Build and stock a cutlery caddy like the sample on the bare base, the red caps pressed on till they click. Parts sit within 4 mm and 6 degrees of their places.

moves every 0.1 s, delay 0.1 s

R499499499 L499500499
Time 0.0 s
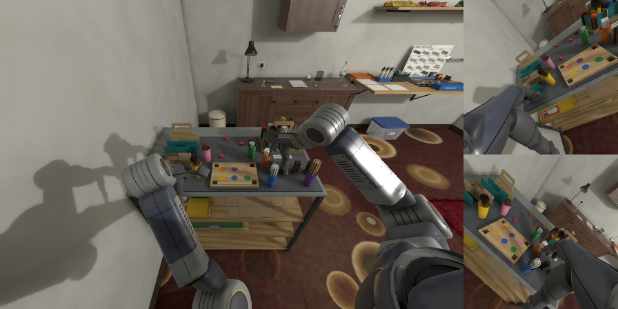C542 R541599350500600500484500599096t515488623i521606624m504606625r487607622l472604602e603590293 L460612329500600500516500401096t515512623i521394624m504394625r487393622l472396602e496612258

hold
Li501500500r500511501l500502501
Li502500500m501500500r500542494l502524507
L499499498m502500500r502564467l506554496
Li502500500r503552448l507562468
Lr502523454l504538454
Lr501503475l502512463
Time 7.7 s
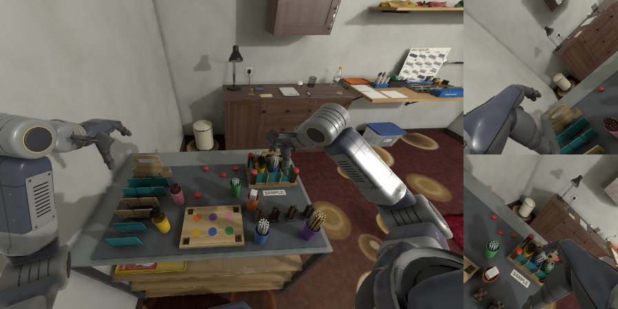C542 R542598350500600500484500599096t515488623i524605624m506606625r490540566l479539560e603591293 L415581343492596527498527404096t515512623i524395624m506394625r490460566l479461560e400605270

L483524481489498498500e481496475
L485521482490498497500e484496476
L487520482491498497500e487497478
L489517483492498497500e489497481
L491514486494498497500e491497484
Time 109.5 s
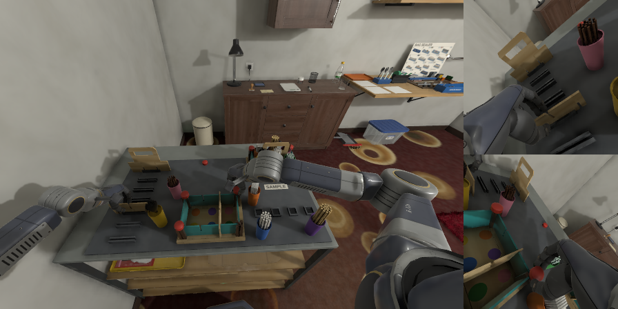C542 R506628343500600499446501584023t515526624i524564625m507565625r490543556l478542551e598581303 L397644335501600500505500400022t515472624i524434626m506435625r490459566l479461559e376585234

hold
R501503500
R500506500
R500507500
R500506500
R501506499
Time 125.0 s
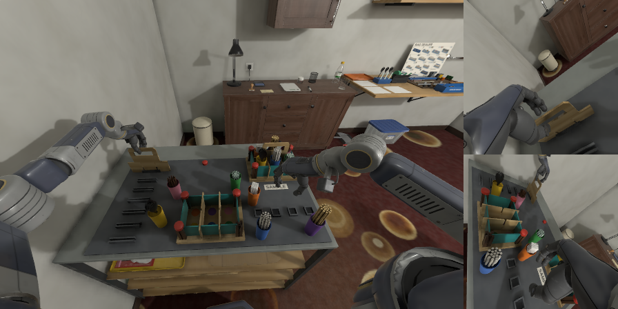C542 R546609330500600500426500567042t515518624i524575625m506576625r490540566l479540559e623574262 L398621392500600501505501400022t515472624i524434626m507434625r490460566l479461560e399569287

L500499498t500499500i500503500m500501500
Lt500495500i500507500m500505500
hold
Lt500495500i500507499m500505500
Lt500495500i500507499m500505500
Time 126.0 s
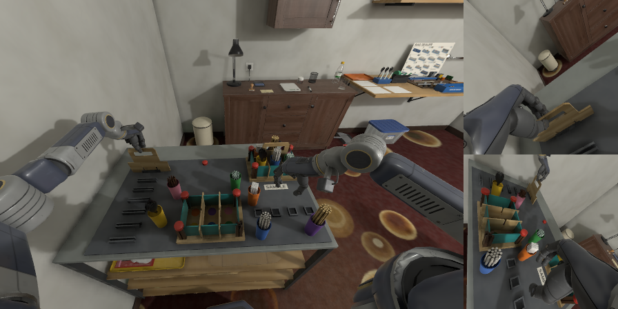C542 R546609330500600500426500567042t515518624i524575625m506576625r490540566l479540559e623574262 L398621392500600501505501400002t515463625i524447626m507446626r490460566l479461560e398569287

Lt501489496i499506497m499503497r500500498l500500498
Lt502483495i498508497m499504497r500500497l501500497
hold
Lt502486495i498508497r500500497l501499497
Li498509496m500505497r500500497
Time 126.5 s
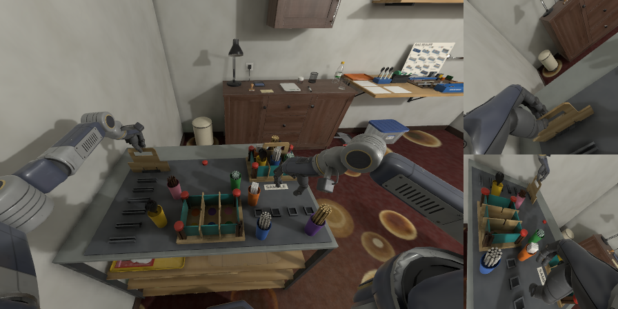C542 R546609330500600500426500567042t515518624i524575625m506576625r490540566l479540559e623574262 L398621392500600501505501400000t515461624i524447626m506446625r490460563l479461557e399569287

L500491499l500500498
L500478499r500500497l500500498
L500465499e501479503
L501457498m499505498r500499497l500499498e502476502
L502453497e504478504
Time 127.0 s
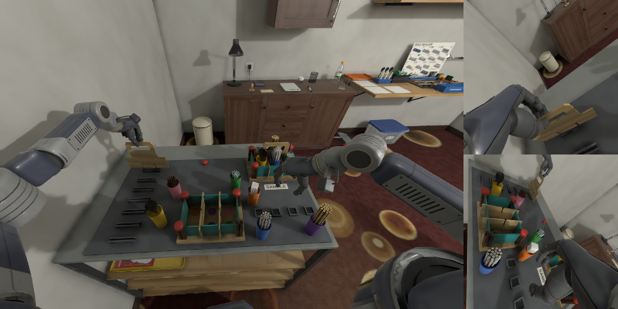C542 R546609330500600500426500567042t515518624i524575625m506576625r490540566l479540559e623574262 L398611392500600501505501400000t515461624i524448625m507446625r490460559l479460554e398564287

L504453495e504477503
L510457490t502487495i498508497r499499498l500499498
L518459485
L526469478
L534479472
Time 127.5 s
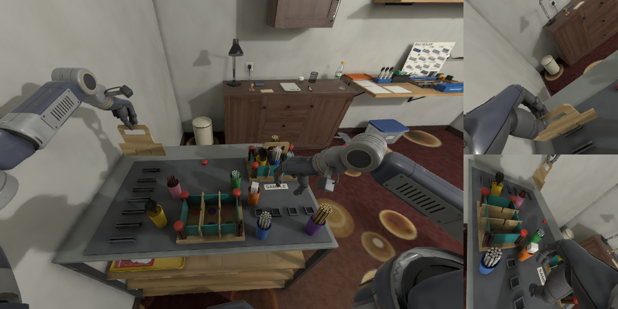C542 R546609330500600500426500567042t515518624i524575625m506576625r490540566l479540559e623574262 L404587388500600501505501400000t515461624i524448626m506446625r490458556l478459551e397551285

L538490468e487486484
L539496468e490487486
L540499468499500499500e493493490
L540501468e494502493
L540499468e497502497
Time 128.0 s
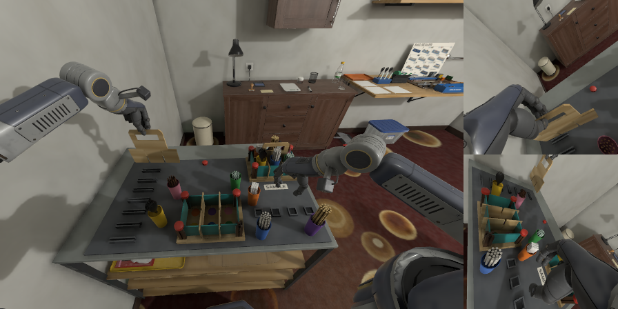C542 R546609330500600500426500567042t515518624i524575625m506576625r490540566l479540559e623574263 L425584371500600501505501400000t514461624i524448626m506446625r490458556l478459551e390545276

L540499467499500500500e499506501
L540499467e501507504
L540500468e504500505
L540499468e507493506
L540499468e509494509
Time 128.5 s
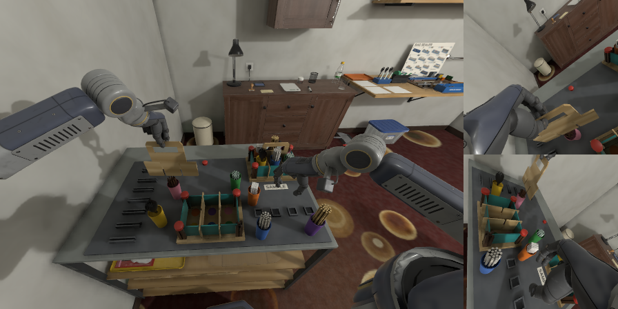C542 R546609330500600500426500567042t515518624i524575625m506576625r490540566l479540559e623574263 L447584354500600500505500400000t514461624i524448626m506446625r490458556l478459551e389546276

L540499468e512503515
L540499468e515504518
L539500468e518496517
L539500468500499500500e521490517
L536507470e522495518
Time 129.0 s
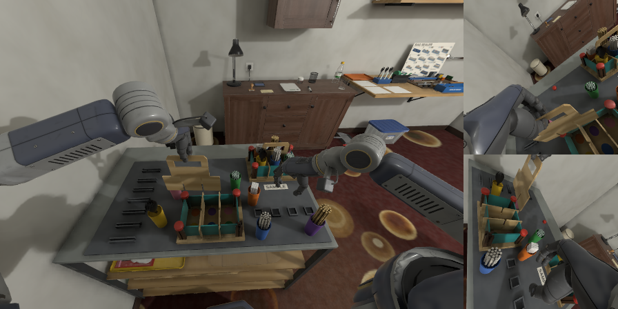C542 R546609330500600500426500567042t515518624i524575625m506576625r490540566l479540559e623574263 L469584336500600500505500400000t514461624i524448626m506446625r490458556l478459551e396545282

L532518474e520500517
L522525482e515504513
L511528490
L503521495
L500509497
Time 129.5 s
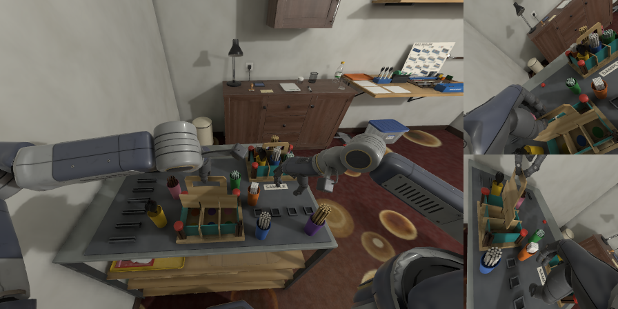C542 R546609330500600500426500567042t515518624i524575625m506576625r490540566l479540559e623574263 L482595327500600500506500400000t514461624i524448626m506446625r490458556l478459551e405545290

R499499498
hold
hold
L499500500501499500500
L498502500502496500500
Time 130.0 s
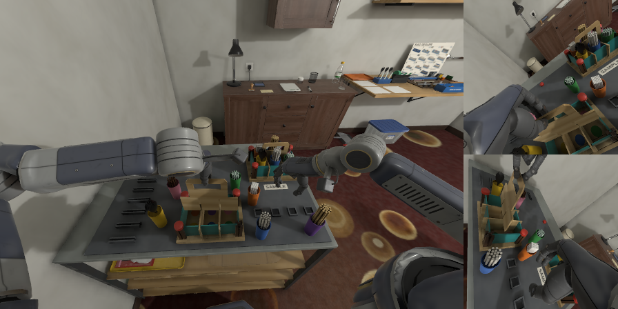C542 R546609330500600500426500567042t515518624i524575625m506576625r490540566l479540559e623574263 L482596327500600500506500400000t514461624i524448626m506446625r490458556l478459551e405547291

L498505499503495501500
L498507499503496501500
L499509499502498500500
L499510498501499500500
L499511498
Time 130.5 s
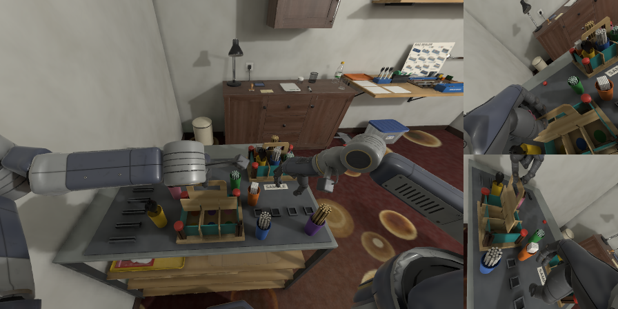C542 R546609330500600500426500567042t515518624i524575625m506576625r490540566l479540559e623574263 L481600327499600504512504401000t514461624i524448626m506446625r490458556l478459551e406547292

L499511499e501503501
L499508499
L499503499
hold
hold
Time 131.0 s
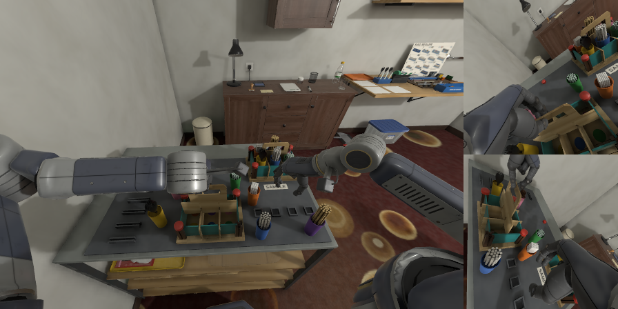C542 R546609330500600500426500567042t515518624i524575625m506576625r490540566l479540559e623574263 L481604327499600504512504401000t514461624i524448626m506446625r490458556l478459551e407549293

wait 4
L499499499
hold
hold
hold
L499501499
L500503499
L500504498501500500500
L500505498
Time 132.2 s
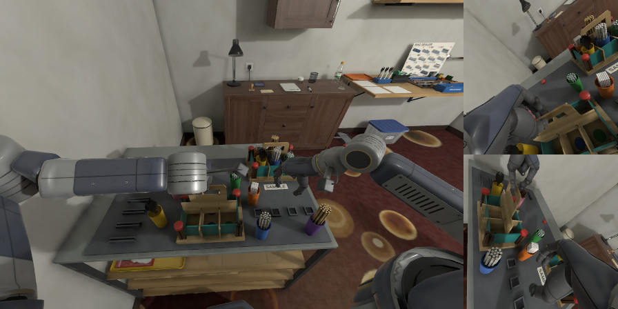C542 R546609330500600500426500567042t515518624i524575625m506576625r490540566l479540559e623574263 L481605327499600505513505401000t514461624i524448626m506446625r490458556l478459551e407550293

L499505498501500501500
L499505498
L499505498
L500505499
L500505499
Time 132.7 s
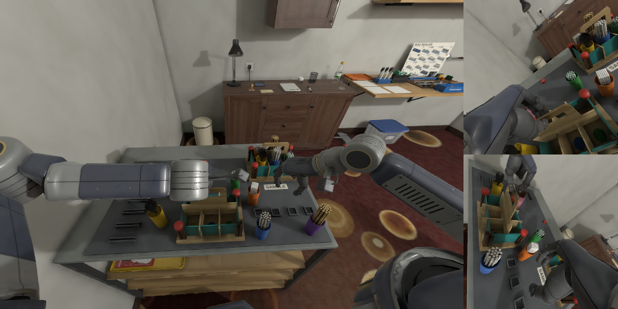C542 R546609330500600500426500567042t515518624i524575625m506576625r490540566l479540559e623574263 L481608327498600506512506401000t514461624i524448626m506446625r490458556l478459551e407551293

L499505499
L499505498
L499505499
L500505499
L499505499
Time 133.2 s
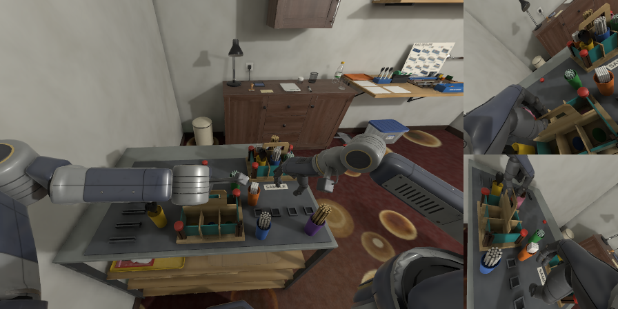C542 R546609330500600500426500567042t515518624i524575625m506576625r490540566l479540559e623574263 L481611327498600506512506401000t514461624i524448626m506446625r490458556l478459551e407553294

L499505499t502488496i498509496r500499500e500500500
L499505498e500499500
L499505498
L500505499
L500505499
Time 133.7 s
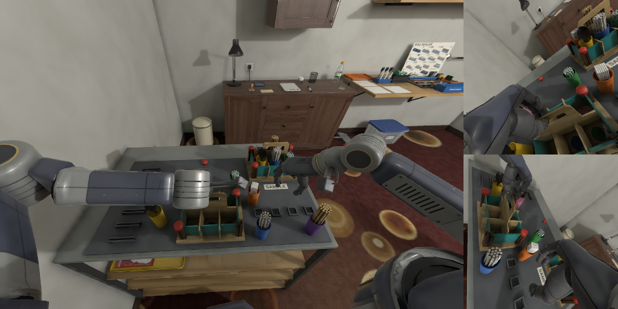C542 R546609330500600500426500567042t515518624i524575625m506576625r490540566l479540559e623574263 L481615327498600506512506401000t514461624i524448625m506446625r490458556l478459551e408553294

L499505499
L499505499
L499503499
hold
hold
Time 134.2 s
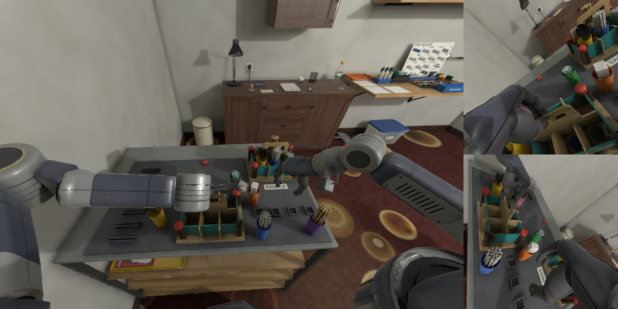C542 R546609330500600500426500567042t515518624i524575625m506576625r490540566l479540559e623574263 L481617327498600506512506401000t514461624i524449625m506446625r490458556l478459551e408555294

Li497508497
Lt501494498i499504499m500503499
Lt500501500i501500500m500499500
Lt500502500i501499500m500498500
Lt500503500i500497500m500497500
Lt500503500i500496500m500496500
Lt500508500i500489500m500492500r500501502l500501501
Lt501507500i500489500m500492500r500501504l500501503
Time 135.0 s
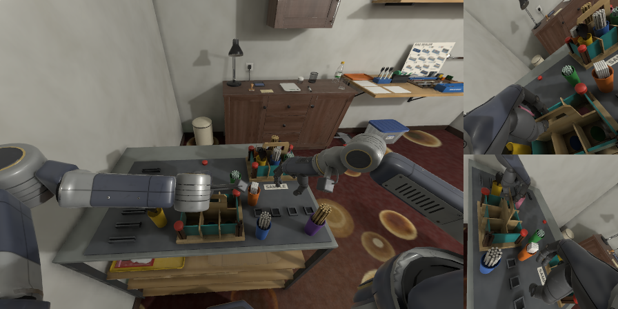C542 R546609330500600500426500567042t515518624i524575625m506576625r490540566l479540559e623574263 L481617327498600505512506401006t514465624i525446625m506443625r490458556l478459551e408555294

Li499492500r500503505l501503504
Lr500501506l501501505
hold
L499493498r500499503l500500503
L499484498r500500502
